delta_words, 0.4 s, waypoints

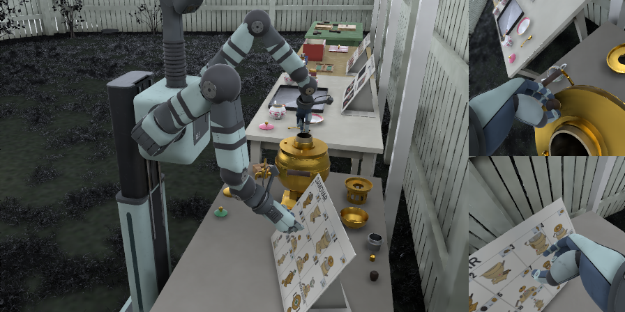R 172 680 980, 54 58 61, 51 35 -79, 20, tips 12 17 104, 13 62 105, 5 37 62, -8 33 56. L 275 637 1510, -1 94 -34, 0 -34 -94, 19, tips 14 -23 104, 21 -56 105, 4 -53 104, -8 -34 51. Base. Camera 1611, 0 44 90, 100 0 0

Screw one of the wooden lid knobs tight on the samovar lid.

R right 0 close 1t500500500i500500500m500500499r500500500 L right 1 near 1 cw 49 close 15t501473489i497515495m501511495r500499497 B500500500
